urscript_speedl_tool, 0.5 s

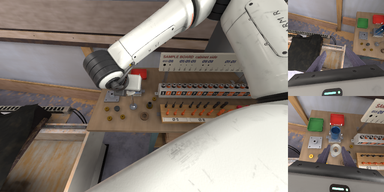R -65 328 320, 7 81 58, 99 0 -12, 47. L -447 165 125, -14 87 48, 96 -1 29, 85. Base. Head -26 50. Camera 490, 0 77 64, 100 0 0

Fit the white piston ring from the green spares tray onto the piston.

speedl(in_tool([-0.066, -0.001, 0.089, 0.00, 0.00, 0.00]), a=5) # right
rq_move(181) # right
speedl(in_tool([0.000, 0.000, 0.000, 0.00, 0.00, 0.00]), a=5) # left
rq_move(87) # left
set_base([0.000, 0.000, 0.000])
set_head([0.00, 0.00])
